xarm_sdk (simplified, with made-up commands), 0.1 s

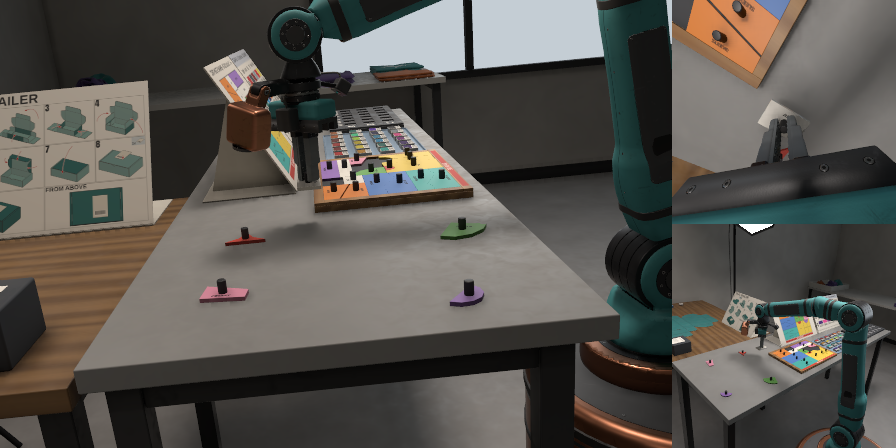R 657 197 89, 0 1 -100, -87 50 1, 11. Camera 378 1248 331, 21 -93 -30, -98 -19 -9
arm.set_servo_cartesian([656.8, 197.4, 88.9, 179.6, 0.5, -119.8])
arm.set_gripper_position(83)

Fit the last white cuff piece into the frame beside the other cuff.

arm.set_servo_cartesian([659.9, 113.9, 88.6, 180.0, 0.0, -119.8])
arm.set_gripper_position(0)
